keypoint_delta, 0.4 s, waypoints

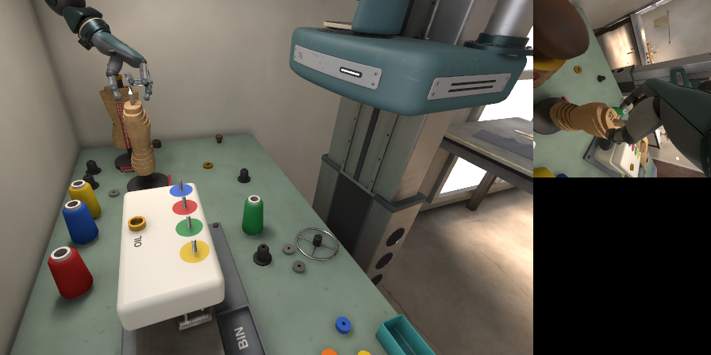R -315 214 665, 13 87 -48, 95 2 30, 30, tips 15 16 124, 15 78 126, 6 44 74. Base. Camera 478, 4 54 84, 100 -7 0

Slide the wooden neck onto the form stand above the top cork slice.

R518496496493468457483500484t500500500i500499500m500500500
